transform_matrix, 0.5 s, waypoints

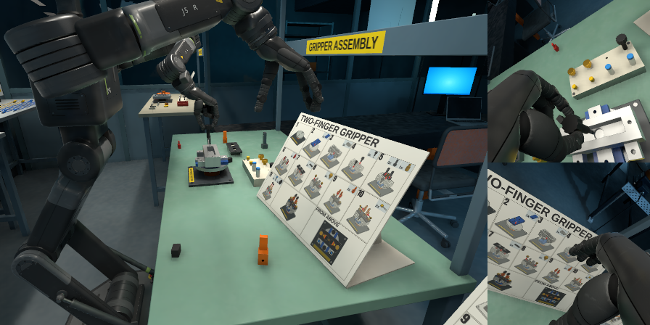R 510 -420 330, 0 0 -100, 100 0 0, 96, tips 15 -12 123, 21 106 124, 4 106 125, -13 107 122, -28 104 102. L 370 -8 199, 1 -2 -100, -98 -21 -1, 10, tips 15 -30 124, 15 -66 125, 6 -45 63, -10 -43 56, -22 -42 51. Base. Camera 303 -995 429, 18 92 -35, 98 -20 0
right matrix: -0.001 1.000 0.001 0.510 1.000 0.001 0.001 -0.420 0.001 0.001 -1.000 0.330; gripper: 0.096; thumb: 0.015 -0.012 0.123; index: 0.021 0.106 0.124; middle: 0.004 0.106 0.125; ring: -0.013 0.107 0.122; little: -0.028 0.104 0.102
left matrix: 0.208 -0.978 0.015 0.370 -0.978 -0.208 -0.016 -0.008 0.019 -0.011 -1.000 0.199; gripper: 0.010; thumb: 0.015 -0.030 0.124; index: 0.015 -0.066 0.125; middle: 0.006 -0.045 0.063; ring: -0.010 -0.043 0.056; little: -0.022 -0.042 0.051
base: 0.000 0.000 0.000

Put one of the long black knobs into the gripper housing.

right matrix: 0.000 1.000 -0.001 0.511 1.000 0.000 -0.001 -0.420 -0.001 -0.001 -1.000 0.329
left matrix: 0.262 -0.965 0.013 0.331 -0.965 -0.262 -0.015 0.001 0.018 -0.009 -1.000 0.149; gripper: 0.000; thumb: 0.016 -0.042 0.121; index: 0.017 -0.054 0.122; middle: 0.006 -0.044 0.063; little: -0.021 -0.042 0.051
base: -0.001 0.001 0.000
